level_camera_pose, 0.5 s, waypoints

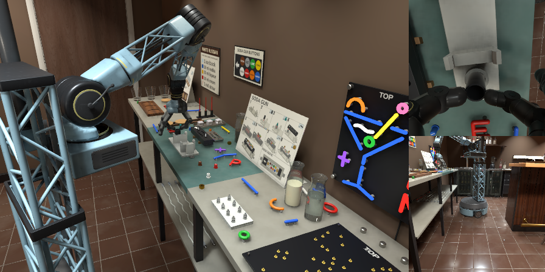R -151 585 1548, -1 100 0, -98 -1 -22, 23, tips 0 -26 158, 30 95 176, 0 20 160, -30 94 176. Base. Camera 1554, 0 37 93, 100 0 0
R462646637499600500402499478023t500500500i500500500m500500500r500500500 B500500500

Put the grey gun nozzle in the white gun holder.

R462646637503600507402504478008t500504498m500495498r500501500
